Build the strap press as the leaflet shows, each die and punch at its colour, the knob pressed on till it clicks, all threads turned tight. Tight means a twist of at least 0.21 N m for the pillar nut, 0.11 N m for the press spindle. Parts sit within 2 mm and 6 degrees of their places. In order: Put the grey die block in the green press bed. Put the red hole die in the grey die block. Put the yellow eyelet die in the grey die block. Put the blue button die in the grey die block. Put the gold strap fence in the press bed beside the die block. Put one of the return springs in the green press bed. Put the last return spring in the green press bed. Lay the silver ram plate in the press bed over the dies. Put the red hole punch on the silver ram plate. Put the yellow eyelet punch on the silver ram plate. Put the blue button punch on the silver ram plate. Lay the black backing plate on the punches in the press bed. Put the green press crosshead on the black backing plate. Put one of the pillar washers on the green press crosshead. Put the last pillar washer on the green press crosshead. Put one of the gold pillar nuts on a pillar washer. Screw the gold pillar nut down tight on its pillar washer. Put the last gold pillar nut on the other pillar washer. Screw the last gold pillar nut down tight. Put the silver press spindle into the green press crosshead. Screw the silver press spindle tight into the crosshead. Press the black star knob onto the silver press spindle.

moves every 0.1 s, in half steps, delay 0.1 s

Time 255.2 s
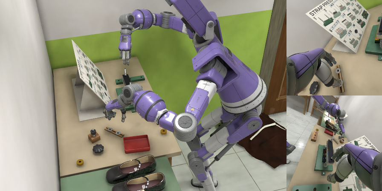C537 R471747668501600499485499401053t515513624i524581625m507581626r490540566e529718733 L460771568500600500593500464053t515487624i524420625m506419625r490459566e536734508

R500550538503464501500
R500568534501464502500
R499584532501468502500
R499586523501478502500
R501580515500486500500
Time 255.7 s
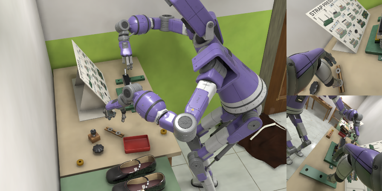C537 R471765678500600500519500402053t515513624i524581625m507581626r490540566e529725731 L460771568500600500593500464053t515487624i524420625m506419625r490459566e536735508

R501558506
R499536503
R500514500
R500504500
hold
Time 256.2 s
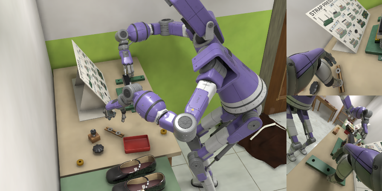C537 R471776679500600499523499403053t515513624i524581625m507581626r490540566e529728730 L460771568500600500593500464053t515487624i524420625m506419625r490459566e536735508

R500500500
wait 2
R499522498
R498542496503498501500e497508495
R501544497
R500532500500500500500t500503500i500497500m500497500
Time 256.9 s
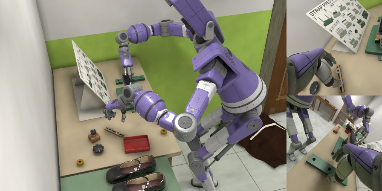C537 R471781679500600501524501403053t515513624i524581625m507581626r490540566e529730729 L460771568500600500593500464053t515487624i524420625m506419625r490459566e536735508

R500526500t500505500i500495500m500495500
R500520500t500505500i500495500m500495500
R500514500t500504500i500495500m500495500
Rt500504500i500495500m500495500
Rt500504500i500495500m500495500
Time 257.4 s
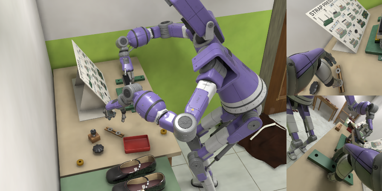C537 R471787679500600500524500403042t515518624i524575625m506575625r490540566e529732729 L460771568500600500593500464053t515487624i524420625m506419625r490459566e536735508

Rt500504500i500495500m500495500
Rt500504500i500495500m500495500
Rt500504500i500495500m500494500
Rt500505499i500498499m500497499
Rt501514497i499494498m499493497r500500497
Rt502524493i498490497m499489495
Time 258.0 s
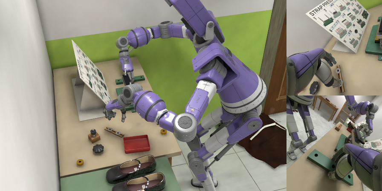C537 R471787679500600500524500403033t515522625i524569625m507569626r490540566e529732729 L460771568500600500593500464053t515487624i524420625m506419625r490459566e536735508

Rt502525493i498488497m499488495r500500497
R500496500t502525493i499487497m500487495r500500497
R500486500r500500497
R499468498r500500497
R500436496500504500500t502525492r500500497
